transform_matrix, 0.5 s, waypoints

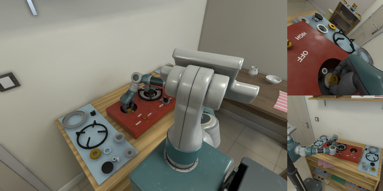R 554 -228 902, 0 2 -100, 6 100 2, 11, tips 13 28 124, 16 63 125, 7 45 70, -10 42 62, -22 40 56. Base. Camera -24 183 1558, 57 -55 -61, -71 -70 -4
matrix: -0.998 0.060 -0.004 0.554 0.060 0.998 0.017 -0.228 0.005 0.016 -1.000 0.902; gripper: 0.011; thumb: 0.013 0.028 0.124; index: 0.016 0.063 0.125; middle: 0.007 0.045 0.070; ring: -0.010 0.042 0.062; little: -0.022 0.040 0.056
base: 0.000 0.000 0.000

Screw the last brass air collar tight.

matrix: -0.998 0.064 -0.003 0.555 0.064 0.998 0.016 -0.228 0.004 0.016 -1.000 0.902; gripper: 0.017; thumb: 0.015 0.025 0.124; index: 0.015 0.068 0.125; middle: 0.007 0.045 0.071; ring: -0.010 0.040 0.066; little: -0.022 0.040 0.058
